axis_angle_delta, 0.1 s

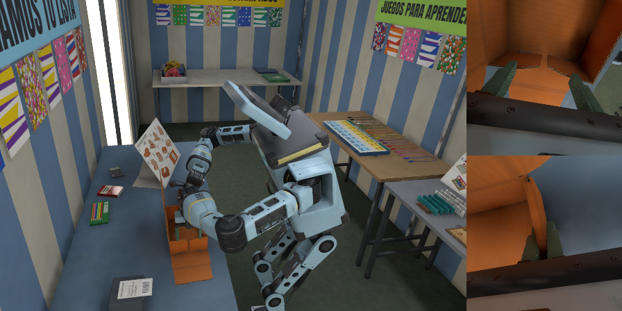R 518 -129 39, 40 2 -91, 7 -100 0, 9. L 479 110 87, 2 1 -100, -100 -4 -2, 83. Base. Camera 508 1204 1041, -16 -87 -46, -99 16 4

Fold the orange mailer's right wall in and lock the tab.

right position: 0.4 -0.2 -2.5; rotation: -0.93 0.25 -0.27 1.9; gripper: 0.6
left position: -0.1 0.0 -1.1; rotation: -0.23 0.67 0.71 0.7; gripper: 8.0
base: 0.0 0.0 0.0
